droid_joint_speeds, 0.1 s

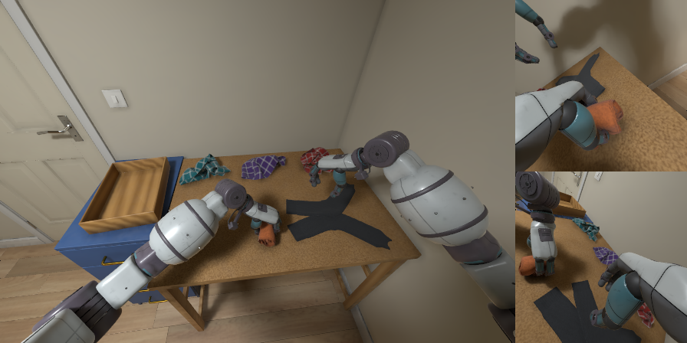R joints 37 47 -12 115 60 -80 -5, 634 -303 994, 0 0 -100, 82 57 0, 55, tips 21 20 153, 30 96 155, 6 96 154. L joints 51 23 -52 99 63 -72 -36, 577 -81 822, 0 -1 -100, -3 100 -1, 21, tips 22 -38 153, 30 -79 154, 6 -79 155. Torso joints 523. Base. Head -6 41. Camera 167 -9 1505, 75 -8 -66, -10 -99 0

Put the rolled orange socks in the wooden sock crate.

[0.00, 0.00, 0.00, 0.00, 0.00, 0.00, 0.00, 0.53, 0.000, 0.000, 0.000, 0.000, 0.000, 0.000, 0.000, 0.000, 0.000, 0.09, 0.04, 0.04, 0.17, -0.02, -0.15, 0.24, 0.84, 0.000, 0.000, 0.000, 0.000, 0.000, 0.000, 0.000, 0.000, 0.000, 0.000, 0.000, 0.000, 0.00, 0.00, 0.00]
